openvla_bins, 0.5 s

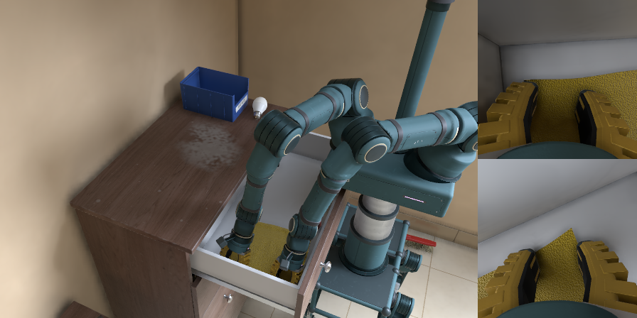R -21 337 1384, -27 90 34, -76 -41 50, 42. L 139 378 1335, -26 91 34, -79 -40 47, 41. Camera 1173, 0 -76 -65

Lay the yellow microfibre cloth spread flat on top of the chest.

137 132 127 128 128 128 93 119 128 133 128 128 128 92
